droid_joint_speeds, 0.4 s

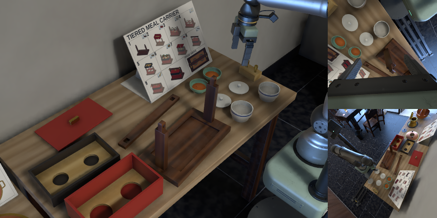R joints 2 -8 12 106 7 81 -46, 382 90 1081, 0 9 -100, -82 57 5, 107. Torso joints 384. Base. Camera -249 1085 1849, 53 -52 -67, -69 -72 1

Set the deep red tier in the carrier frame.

[-0.17, 0.01, 0.35, 0.14, 0.38, -0.31, 1.35, 0.73, 0.000, 0.000, 0.000, 0.000]
